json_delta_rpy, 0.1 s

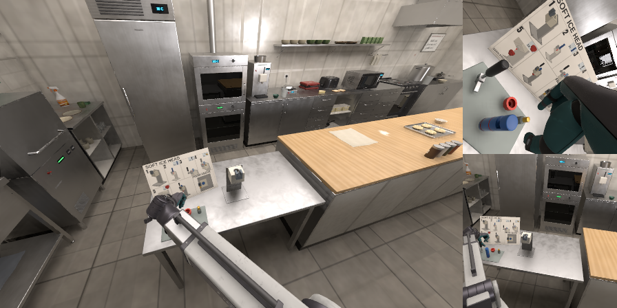R 499 442 183, 13 -32 -94, 93 37 0, 23, tips 15 18 122, 15 77 123, 6 36 87, -9 31 78, -19 32 71. Base. Camera 40 175 876, 80 2 -59, 3 -100 0

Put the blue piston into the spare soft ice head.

{"arm": {"position": {"x": 0.0, "y": 0.0, "z": -8.8}}}
